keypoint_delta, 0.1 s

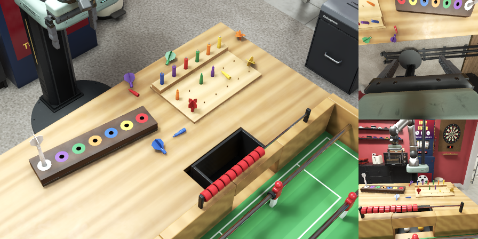R -265 878 1053, 0 100 0, -73 0 -68, 110. Base. Camera 1130, 1 76 65, 100 -1 0

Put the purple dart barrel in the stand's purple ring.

R499500499501500501501500501 B500513500
